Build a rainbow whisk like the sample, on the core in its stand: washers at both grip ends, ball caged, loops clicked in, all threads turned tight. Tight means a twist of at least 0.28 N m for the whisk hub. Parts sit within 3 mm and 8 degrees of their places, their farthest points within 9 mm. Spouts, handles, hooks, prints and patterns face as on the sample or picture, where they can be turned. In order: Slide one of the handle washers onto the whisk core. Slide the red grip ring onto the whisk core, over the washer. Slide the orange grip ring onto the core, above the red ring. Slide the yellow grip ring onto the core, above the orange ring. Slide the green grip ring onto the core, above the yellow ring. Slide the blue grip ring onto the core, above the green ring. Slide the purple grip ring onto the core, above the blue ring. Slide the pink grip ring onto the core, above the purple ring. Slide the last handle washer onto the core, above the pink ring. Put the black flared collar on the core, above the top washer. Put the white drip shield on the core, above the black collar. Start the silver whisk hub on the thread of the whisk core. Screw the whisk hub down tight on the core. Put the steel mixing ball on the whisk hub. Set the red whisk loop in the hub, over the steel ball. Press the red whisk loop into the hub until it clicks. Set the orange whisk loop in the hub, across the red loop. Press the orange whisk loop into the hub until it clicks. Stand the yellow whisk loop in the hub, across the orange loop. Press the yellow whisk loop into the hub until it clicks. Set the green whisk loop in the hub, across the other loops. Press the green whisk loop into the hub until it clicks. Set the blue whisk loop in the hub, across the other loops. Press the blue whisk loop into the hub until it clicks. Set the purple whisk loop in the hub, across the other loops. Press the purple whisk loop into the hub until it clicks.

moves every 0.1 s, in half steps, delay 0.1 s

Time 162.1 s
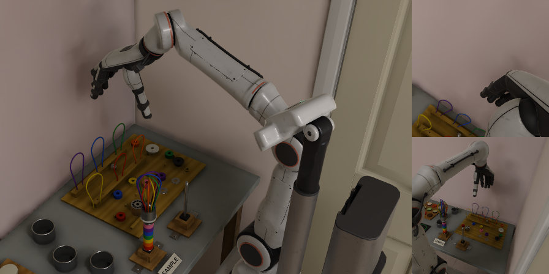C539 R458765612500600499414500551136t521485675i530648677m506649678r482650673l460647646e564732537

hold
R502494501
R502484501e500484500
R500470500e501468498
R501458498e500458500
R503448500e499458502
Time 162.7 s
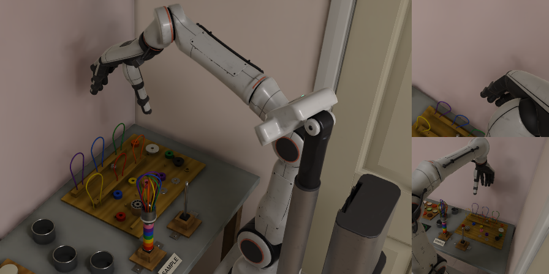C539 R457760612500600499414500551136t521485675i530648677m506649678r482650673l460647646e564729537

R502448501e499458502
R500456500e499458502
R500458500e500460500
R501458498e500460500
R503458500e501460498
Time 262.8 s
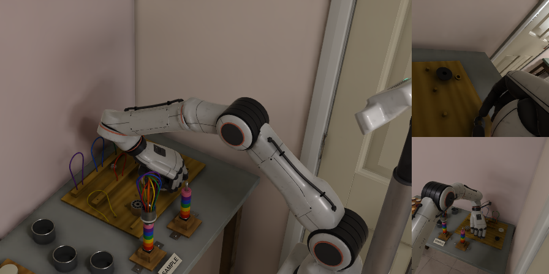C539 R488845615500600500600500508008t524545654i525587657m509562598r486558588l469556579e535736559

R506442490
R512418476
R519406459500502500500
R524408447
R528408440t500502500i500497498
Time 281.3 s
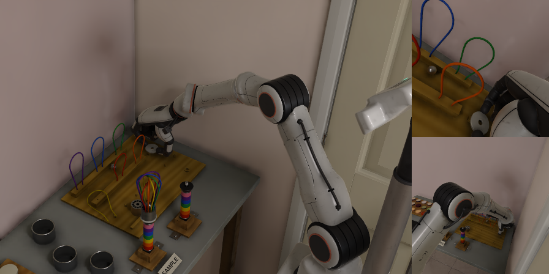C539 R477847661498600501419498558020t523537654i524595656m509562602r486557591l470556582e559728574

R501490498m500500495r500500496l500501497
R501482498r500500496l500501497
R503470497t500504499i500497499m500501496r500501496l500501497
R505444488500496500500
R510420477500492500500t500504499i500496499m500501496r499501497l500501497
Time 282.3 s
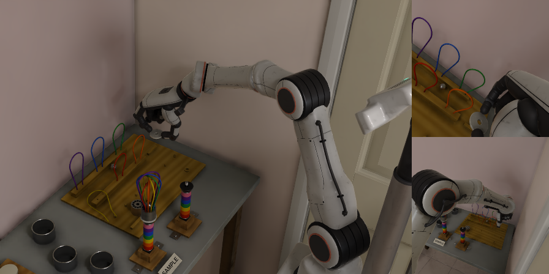C539 R481821650498600502411497546018t524539654i524594657m509563590r486559581l469559573e568715561

R531442411497470500500r499502498
R532454404497468497500
R532462401497466497500
R533472400496464499500
R535478398496464499500
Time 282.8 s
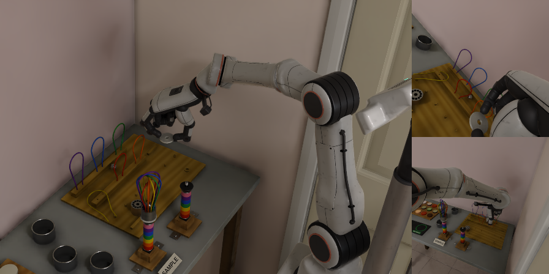C539 R490807626497600502402497519019t524539654i524594657m509564590r485561579l469559572e580706544

R534486395496464499500
R533490394496464499500
R529496404496468499500
R527500416495472496500
R523502433495476496500
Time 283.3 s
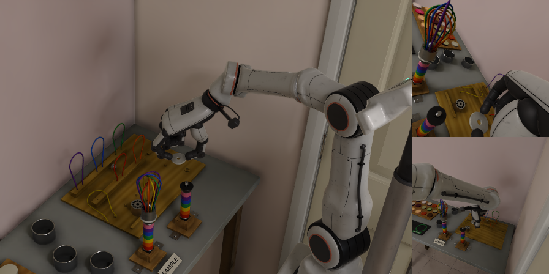C539 R498804599497600501401497488019t524539654i524594657m509564590r485561579l469559572e589702530

R515502452496482499500
R506502474
hold
R501500498
hold
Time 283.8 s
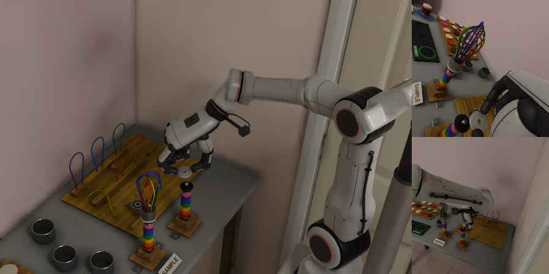C539 R502804588498600500403498476019t524539654i524594657m509564590r485561579l469559572e592702525

hold
hold
R502498501
hold
R502500501
hold
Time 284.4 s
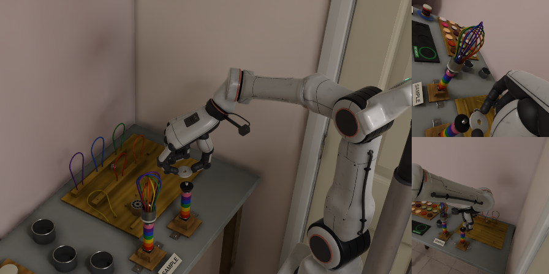C539 R502804588498600499403498476019t524539654i524594657m509564590r485561579l469559572e592702526

hold
hold
R506504487499500502500
R510508477495500503500
R511510475495500503500
R508510481496500505500
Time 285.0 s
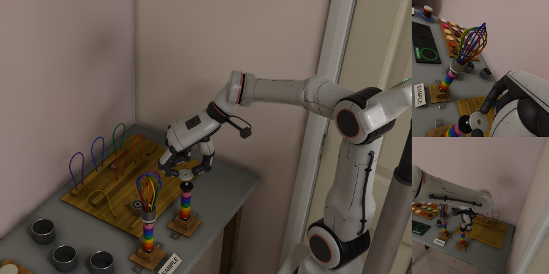C539 R503805586497600497403496476019t524539654i524594657m509564590r485561579l469559572e592702525

R505512488
R503514497
R501516498
R500516500
R500512500
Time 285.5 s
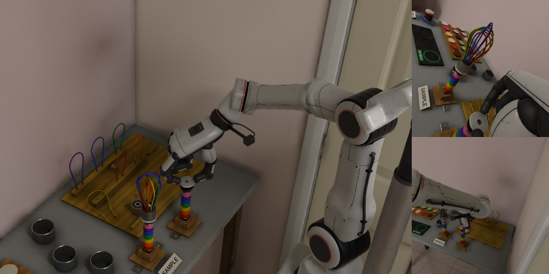C539 R504809583495600495403494476019t524539654i524594657m509564590r485561579l469559572e593702524

R502506501i501496499
R503502500t500501500i500499500
R501502498t500499500i500501500
Rt500498500i500502500
Rt500497500i500502500
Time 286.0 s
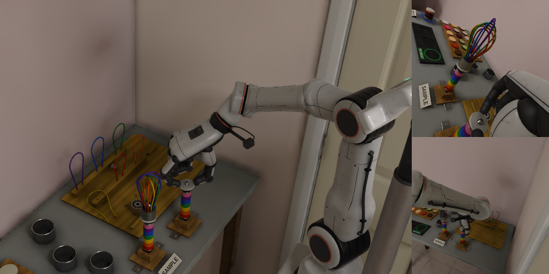C539 R504811583495600495403494476019t524539654i524594657m509564590r485561579l469559572e592702525

Ri499503500m500499505r500498503l501498503
Rm500498510r500499505l500499505
Rm500498511r500497510l502496506
R501488498501500498500m500500508l501498507
R501476498503500497500m500500506r500501505l501500505
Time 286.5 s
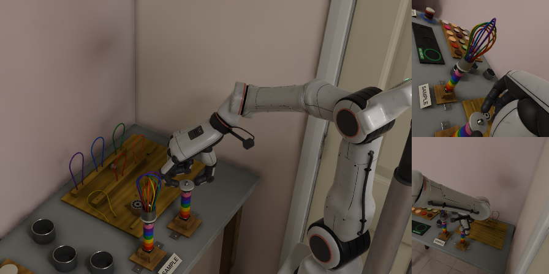C539 R504811583495600495403494476023t524536654i524597657m509562599r485559585l469557577e592702525

R500458500504500495500t499500500r500500503l500501504
R500446500505500494500r500500503l501500503
R500450500505500494500m500500501r500498503
R500466500l501499502
R500486500500500497500
